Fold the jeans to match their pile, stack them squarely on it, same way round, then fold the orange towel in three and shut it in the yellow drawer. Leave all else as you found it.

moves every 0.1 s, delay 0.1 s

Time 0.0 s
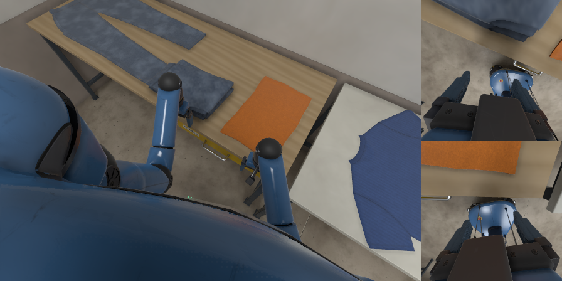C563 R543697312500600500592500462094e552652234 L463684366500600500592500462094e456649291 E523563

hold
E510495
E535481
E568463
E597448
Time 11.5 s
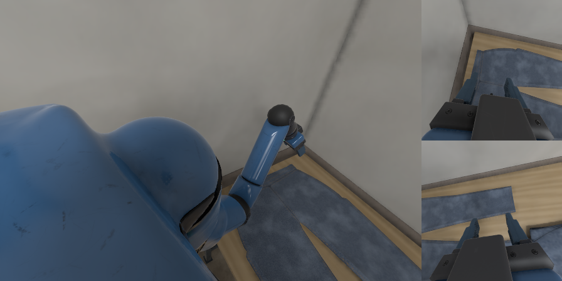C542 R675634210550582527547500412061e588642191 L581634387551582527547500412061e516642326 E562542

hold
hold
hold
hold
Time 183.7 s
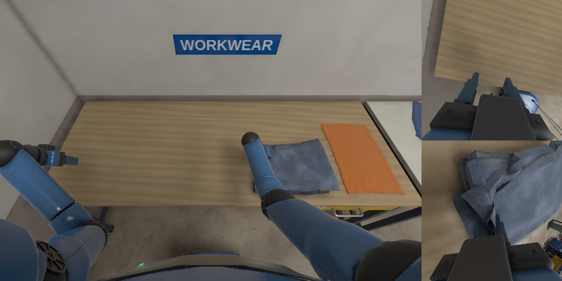C555 R567719368547588500588453500014e547642292 L360666341499591541600500501057e415646270 E500555

R492500499
R492500498
R492500498
hold
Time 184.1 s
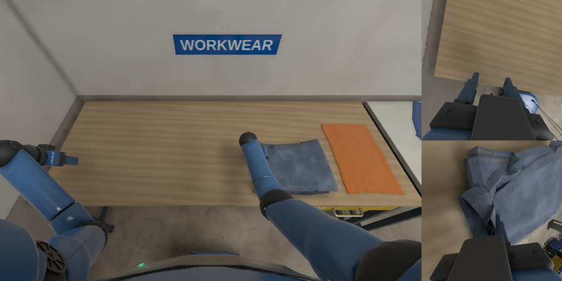C555 R564719367547588501588453500014e546642291 L360666341499591541600500501057e415646269 E500555

hold
hold
hold
R495500499499500501540
R492499499499500502540
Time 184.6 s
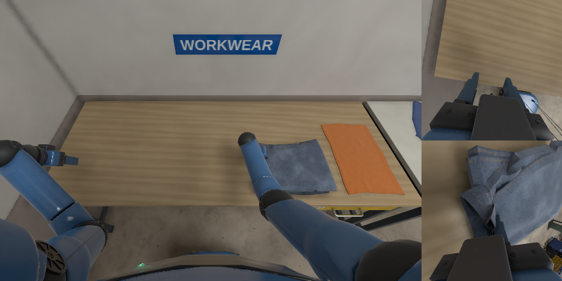C555 R563719367547588501588453500014e546642291 L360666341499591541600500501057e415646269 E500555

R489498499500500502540
R488497499500500501540
R488496499499500501535
R488495499
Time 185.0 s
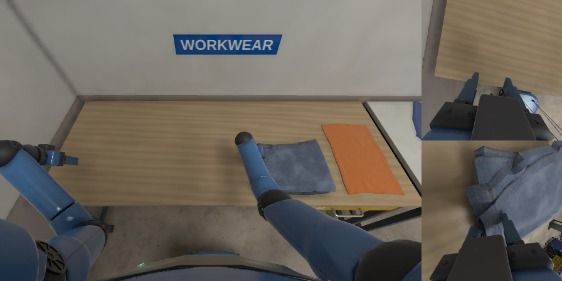C555 R559718367546589500589454501052e545642291 L360666341499591541600500501057e415646269 E500555

R490495500
R491495500501500501500
R491494500501500502500
R491494499501500502500
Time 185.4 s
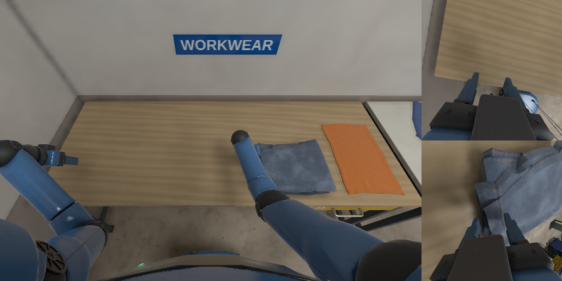C555 R554716367545589501589455501054e543642291 L360666341499591541600500501057e415646269 E500555

R491493499501500502500
R491492499501500502500
R491491500501499502500
R492490500501499502500
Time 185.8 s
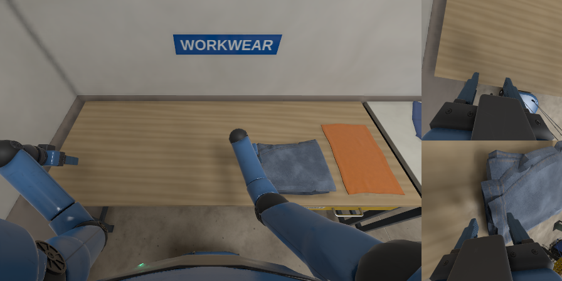C555 R550712367542591502591458500065e543643289 L360666341499591541600500501057e415646269 E500555

R492490499501500503500
R493490499501500503500
R493489499501499502500
R494488499501499502500
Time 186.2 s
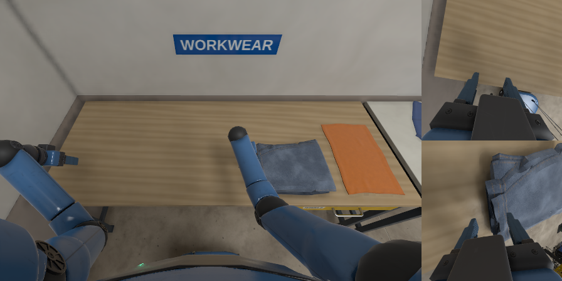C555 R547708366538592504592462500065e543644287 L360666341499591541600500501057e415646269 E500555

R495490499
R497493499500500501500
hold
R500499500
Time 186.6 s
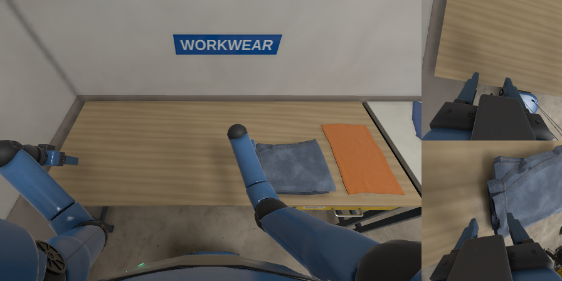C555 R545704366537593505593463501065e543645286 L360666341499591541600500501057e415646269 E500555

hold
hold
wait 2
R499498499500497501493 L509501501500504501496
R498495498499492501500 L519502502499508502500
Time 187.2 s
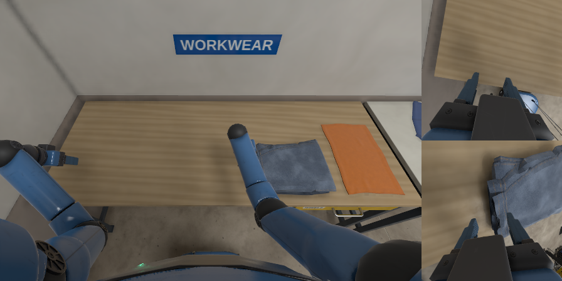C555 R545704366537593505593463501065e542645286 L360666341499591541600500501057e415646269 E500555

R496492497498488501493 L530502503498512503500
R495490497498485502500 L539503504497515504500
R495490496497484502493 L542504505497517504500
R494490496497483502500 L542504505497517504500
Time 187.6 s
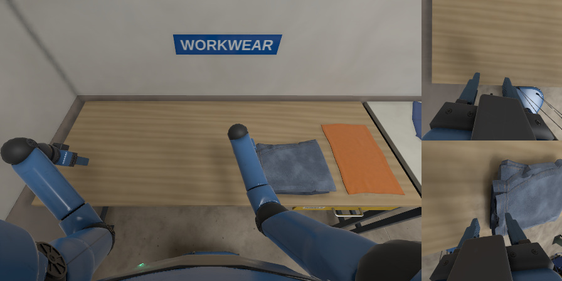C555 R543700365533594509592466521058e543647281 L375667342502593537598506480053e423649268 E500555

R493490497497483502500 L541504505497516504500
R494490496497483502500 L541504505497516504500
R494490496497483502500 L541504505497517504500
R494490496497484502500 L541504504497517504500
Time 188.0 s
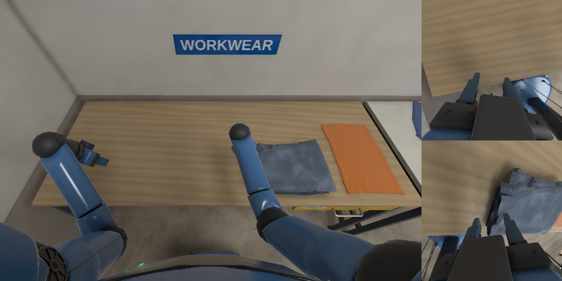C555 R540696363527595513584470545051e544648278 L393669345505595532589510456053e430651267 E500555

R494490496497484502500 L541504504498517503500
R494490495497484502500 L541504504498517503500
R494490495497484502500 L541503505497516504500
R493490496498483502500 L541504505497516504500
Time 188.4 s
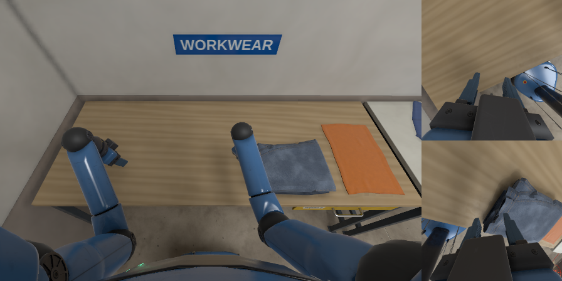C555 R538692362522597514573474564051e544649277 L409671347506596528576513437053e434652266 E500555

R494489496498483502500 L540504505497517504500
R494490495497484503500 L540504505497517504500
R494490496497484502500 L541504505497516504500
R494490496497483502500 L541504504497516504500
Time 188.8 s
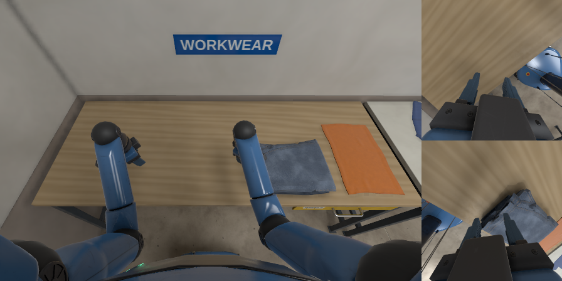C555 R535688360514598515555479581051e545649275 L427673349506598521557514419053e439652267 E500555

R493490495497483502500 L540503504498517503500
R494489495497484502500 L540503505498517503500
R494489495497484502500 L540503505497516504500
R494489495497483502500 L540503505497516504500
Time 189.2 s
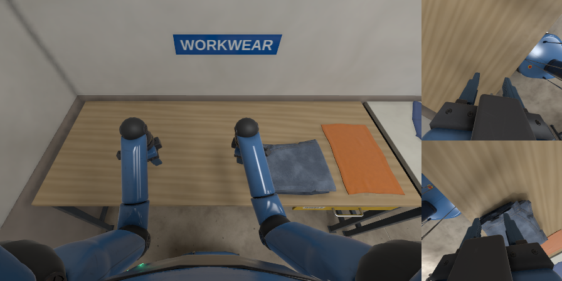C555 R532683358508599514533485593051e545649275 L445675351505599516534513407053e444651270 E500555

R494490495497483502500 L540504505497517504500
R494490496497484502500 L539504505498516504500
R495492496498487502500 L532503504498513503500
R496494497499491501500 L522501503498509502500
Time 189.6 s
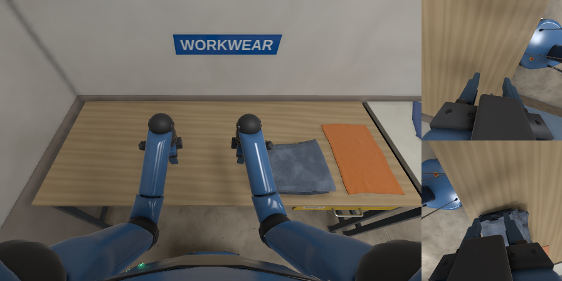C555 R529679355502599510508490599051e545649277 L462676353501599511509510401053e450649275 E500555

R498497498499495501500 L511500501499505500500
hold
hold
hold
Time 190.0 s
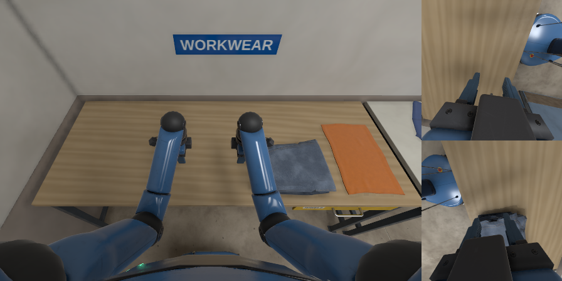C555 R528677355499600509499491600051e545649277 L468677354500600509500509400053e452648277 E500555

hold
hold
hold
R500500500
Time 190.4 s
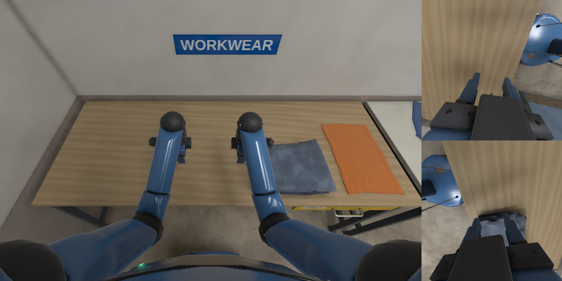C555 R528677355499600509500491600051e545649277 L468677354501600509500509400053e452648277 E500555

hold
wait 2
B500498500
B500494500
B499490500
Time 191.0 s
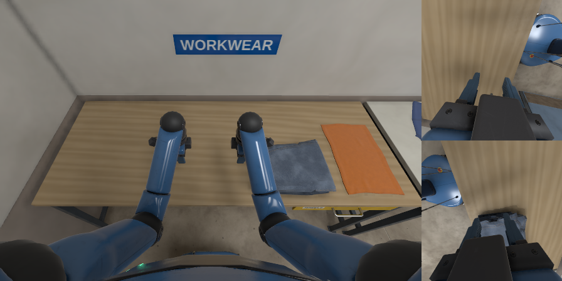C555 R529677355500600509500491600051e545649277 L469677354501600509500509400053e452648277 E500555

B499486500
B499482500
B498478500
B498475501
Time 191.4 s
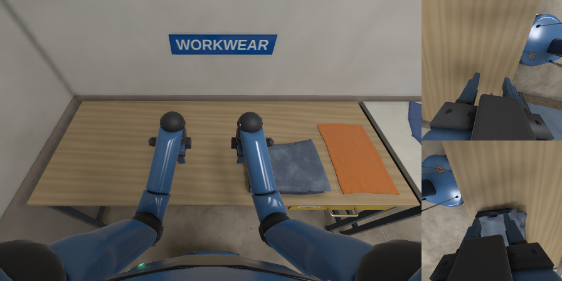C555 R529677355500600509500491600051e545649277 L468677354501600509500509400053e452648277 E500555

B498471501
B498467500
L501500500 B497464500
B497461501
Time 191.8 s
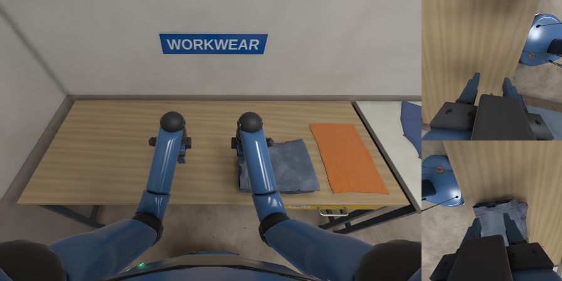C555 R529677355500600509500491600051e544649277 L469677354501600509500509400053e451648277 E500555

B497457501
B497454500
B497452500
B496450501
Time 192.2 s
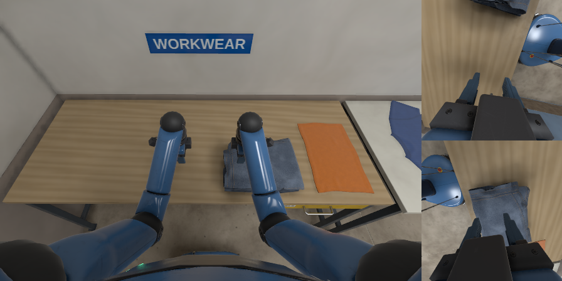C555 R529677355500600509500491600051e543649277 L469677354501600509500509400053e450648277 E500555

B496447501
B496445501
B496444501
B496442501
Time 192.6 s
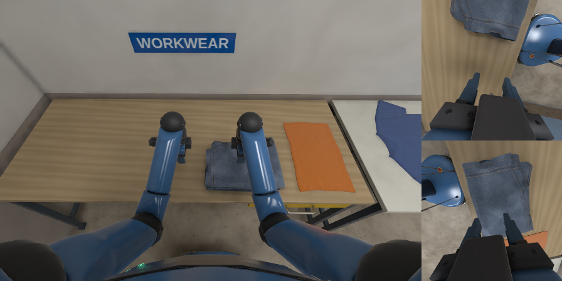C555 R529677355500600509500491600051e542649277 L468677354501600509500509400053e449648277 E500555

B496440500
B496439500
B496439501
B496439501
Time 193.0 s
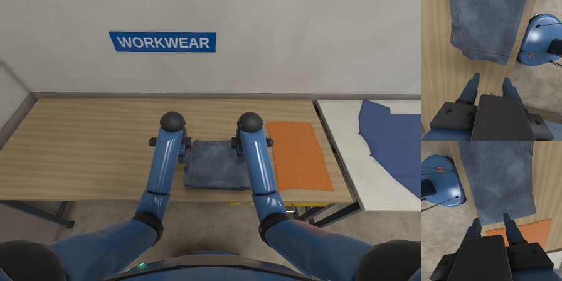C555 R529677355499600509500491600051e542649277 L468677354501600509500509400053e449648277 E500555

B495438501
B495438501
B496438501
B496439501
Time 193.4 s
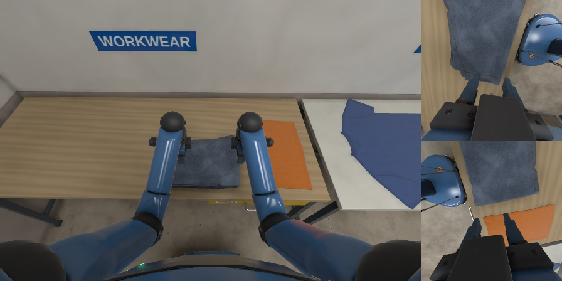C555 R529677355499600509500491600051e542649277 L468677354501600509500509400053e449648277 E500555

B496440501
B496441500
B496442500
B496444501
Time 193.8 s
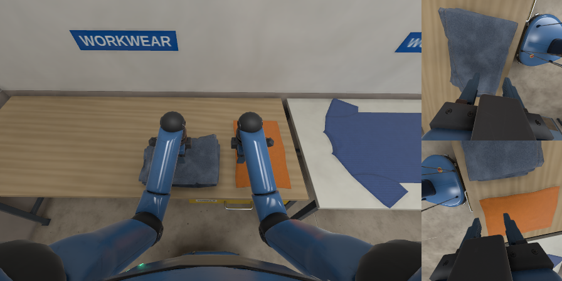C555 R528677355499600509500491600051e542649277 L468677354500600509500509400053e448648277 E500555

B496446501
B496448501
B496450501
B497453500
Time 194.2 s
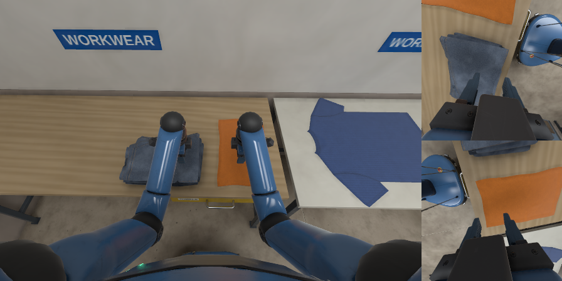C555 R528677355499600509500491600051e542649277 L468677354500600509500509400053e449648277 E500555

B497456500
B497459501
B497461501
B498465500
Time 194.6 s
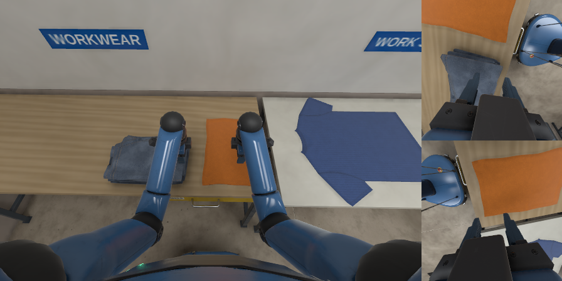C555 R528677355499600509500491600051e543649277 L468677354500600509500509400053e449648277 E500555

B498469500
B498472500
B498475500
B498480500
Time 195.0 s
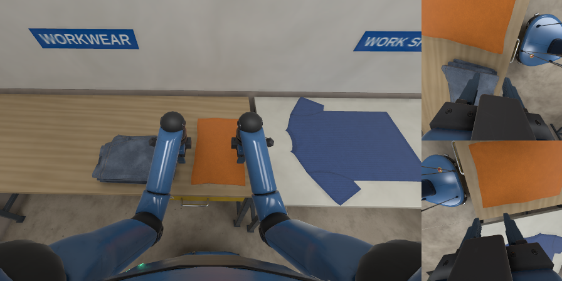C555 R528677355499600509500491600051e543649277 L468677354500600509500509400053e450648277 E500555

B499484501
B499487501
B499491500
B500496500
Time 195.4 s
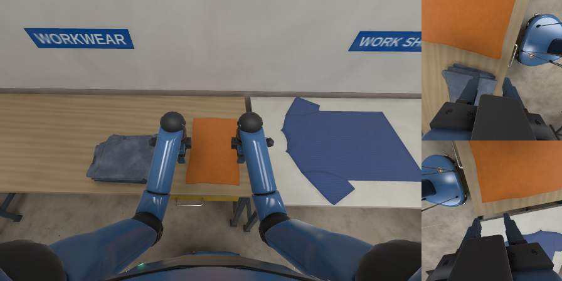C555 R528677355499600509500491600051e544649277 L468677354500600509500509400053e451648277 E500555

hold
hold
hold
hold
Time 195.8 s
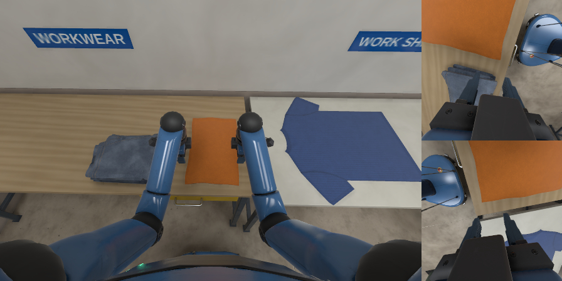C555 R529677355499600509500491600051e545649277 L468677354501600509500509400053e452648277 E500555

hold
hold
R500501500 L500501500
R500505500e500506500 L500506500e500506500
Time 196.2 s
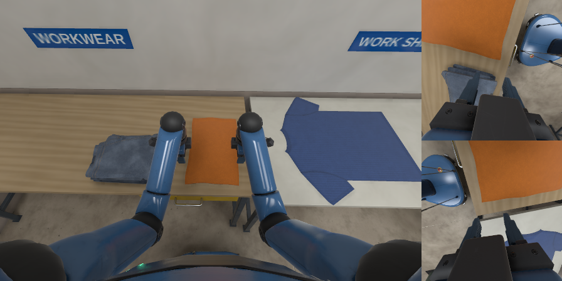C555 R528677355499600509500491600051e545649277 L468677354500600509500509400053e452648277 E500555

R499512500e500513500 L499512500e500513500
R500517500e500519500 L500517500e500518500
R500522500e500520499 L500521500e500520500
R500526500e500521498 L500526500e500521498
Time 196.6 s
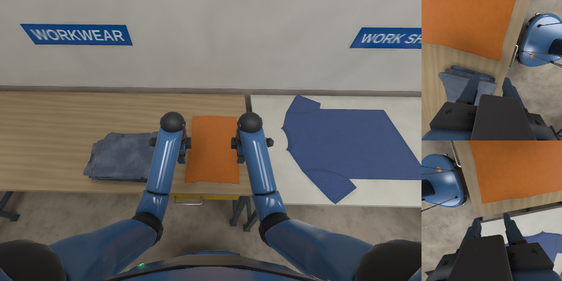C555 R529677355499600509500491600051e545648277 L469677354501600509500509400053e452647277 E500555

R500524499e500521499 L500524500e500521499
R500520499e500521500 L500520499e500521500
R500519500e500521500 L500519499e500521500
R500520500e500521500 L500520500e500521500
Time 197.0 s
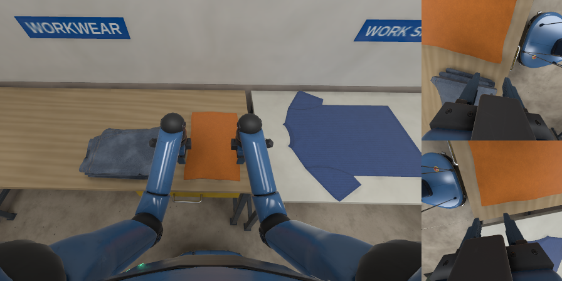C555 R528679355499600509500491600051e545648276 L468678354501600509500509400053e452648276 E500555

R500522500e500521500 L500522500e500521500
R500521500e500521500 L500521500e500521500
R500520500e500521500 L500520500e500521500
R500519500e500521500 L500519500e500520501
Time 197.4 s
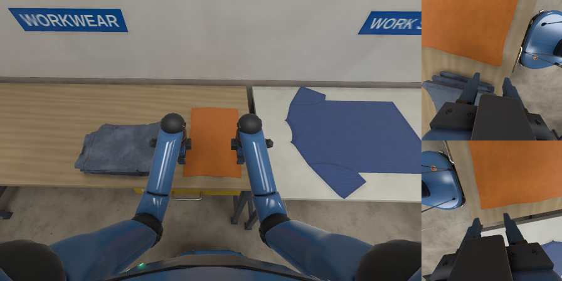C555 R528679355499600509500491600051e545649276 L468679354501600509500509400053e452649276 E500555

R500519500e500520500 L500520500e500520500
R500519500e500520500 L500519500e500520500
R500520500e500520500 L500520499e500520500
R500520499e500520500 L500520499e500520500
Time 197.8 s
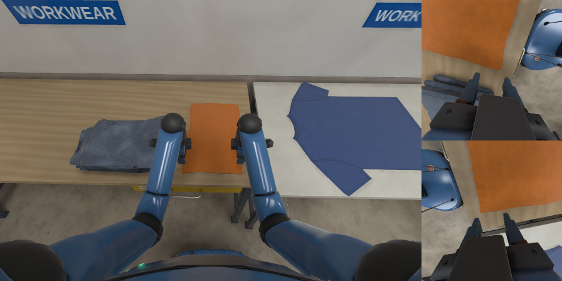C555 R528679355499600509500491600051e545648277 L468678354501600509500509400053e452648276 E500555

R500517499e500520501 L500516500e500520501
R500511500e500517502 L500510500e501517503
L500504500
hold
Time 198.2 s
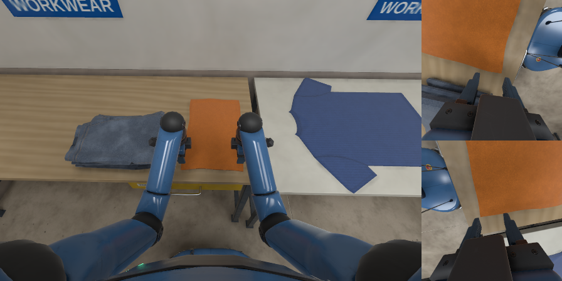C555 R528677355499600509500491600051e545648277 L468677354501600509500509400053e452648277 E500555

hold
hold
hold
R500504499500500500494 L501505499500500500496
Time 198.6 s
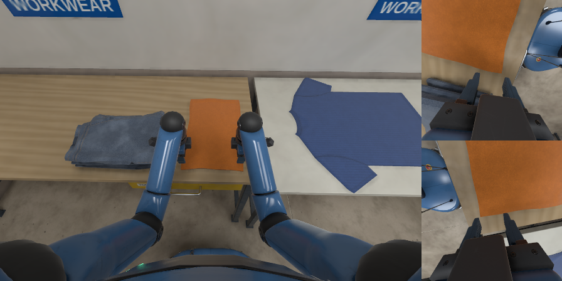C555 R528677355499600509500491600051e545649277 L468677354501600509500509400053e452648277 E500555

R501509498 L502509499
R501514496 L502514498
R501517495500501500500 L503518497
R501519495 L504519497500501500497
